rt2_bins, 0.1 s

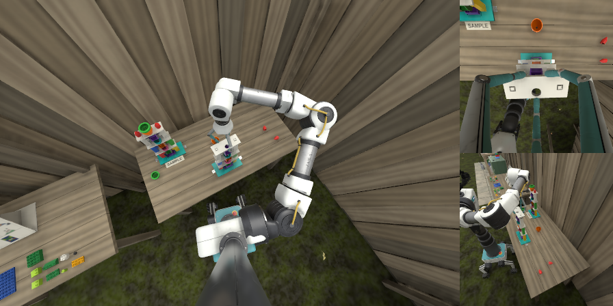R 449 -69 359, -1 0 -100, -26 -96 1, 62, tips 0 -34 198, 28 11 198, -41 24 200. Base. Camera 113 -19 1082, 35 -8 -93, -23 -97 0

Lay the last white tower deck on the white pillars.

0 128 128 126 128 128 128 187 128 128 128 128 128 128 128 128 128 128 128 128
